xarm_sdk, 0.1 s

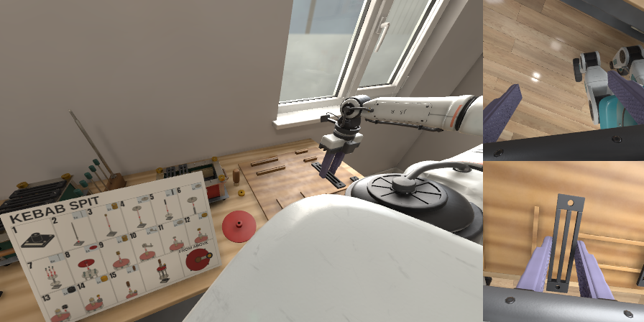R 147 -644 138, 0 -1 -100, -54 -84 1, 33. L 248 279 365, 0 0 -100, 0 -100 0, 128. Base. Head -52 38. Camera 123 -68 560, 49 -62 -61, -79 -61 0
right.set_servo_cartesian([146.8, -643.7, 138.5, 179.6, 0.0, -32.8])
right.set_gripper_position(222)
left.set_servo_cartesian([247.8, 278.9, 364.5, -180.0, 0.0, 0.0])
left.set_gripper_position(850)
base.move(0.0, 0.0, 0.0)
head.move(-52.1, 37.7)

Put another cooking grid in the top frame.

right.set_servo_cartesian([192.3, -611.5, 141.5, 179.9, -0.2, -32.8])
right.set_gripper_position(0)
left.set_servo_cartesian([247.8, 279.0, 364.7, -180.0, -0.1, 0.0])
base.move(0.0, -0.1, 0.0)
